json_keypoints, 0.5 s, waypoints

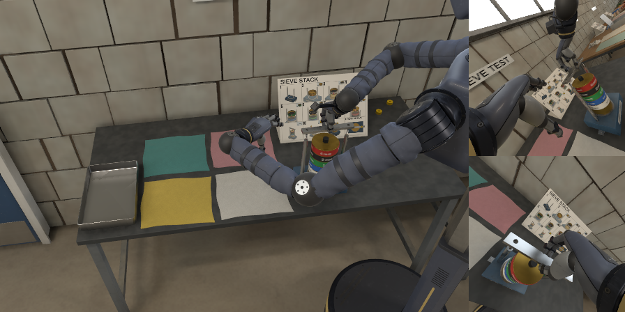R 454 -9 318, -2 -2 -100, 78 -63 -1, 21, tips 14 29 124, 24 65 125, 7 65 126, -10 42 56, -22 42 51. L 553 205 348, 2 -57 -82, -3 82 -58, 96, tips 15 12 123, 21 -106 124, 4 -106 125, -13 -107 122, -28 -104 102. Base. Camera -143 1088 1324, 51 -51 -69, -73 -69 -3
{"right": {"points": [457.2, -6.6, 437.5, 438.3, 4.1, 317.7, 470.6, -21.8, 317.4], "thumb": [14.4, 29.0, 124.3], "index": [23.8, 65.2, 125.3], "middle": [6.5, 65.5, 125.5], "ring": [-10.4, 42.1, 56.3], "little": [-21.9, 41.5, 51.0]}, "left": {"points": [550.5, 274.3, 445.7, 551.2, 252.7, 314.2, 554.5, 157.9, 381.0], "thumb": [15.1, 12.0, 123.1], "index": [21.1, -105.7, 124.2], "middle": [4.0, -106.2, 125.3], "ring": [-12.5, -106.9, 121.6], "little": [-28.1, -104.4, 102.2]}, "base": [0.0, 0.0, 0.000]}

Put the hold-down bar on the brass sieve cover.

{"right": {"points": [456.7, -6.3, 428.4, 443.5, -0.2, 308.5, 464.2, -17.2, 308.4], "thumb": [16.6, 43.8, 119.8], "index": [22.9, 58.6, 123.5], "middle": [5.7, 58.4, 122.6], "ring": [-10.2, 41.9, 56.5], "little": [-21.3, 41.1, 51.1]}, "left": {"points": [550.3, 274.5, 446.0, 551.1, 252.9, 314.5, 554.3, 158.1, 381.2], "index": [21.1, -105.6, 124.2]}}
